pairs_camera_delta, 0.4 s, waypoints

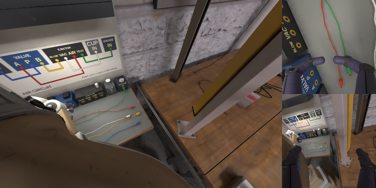R 331 70 106, -49 -31 82, 87 -15 46, 126, tips 0 -74 146, 0 74 147. L -459 137 632, 0 37 93, 14 92 -36, 16, tips 0 17 130, 0 -16 130. Base. Head 27 51. Camera 671, 0 -63 -78

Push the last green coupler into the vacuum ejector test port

R: position x=+0 y=+0 z=+0 thumb thumb_x=+0 thumb_y=+0 thumb_z=+0 index index_x=+0 index_y=+0 index_z=+0 | L: position x=-93 y=+63 z=-11 rotation rx=-8.1 ry=-20.4 rz=-13.8 grip=+1 thumb thumb_x=+0 thumb_y=+0 thumb_z=+0 index index_x=+0 index_y=+0 index_z=+0 | base forward=+0 left=+0 turn_left=+0.0
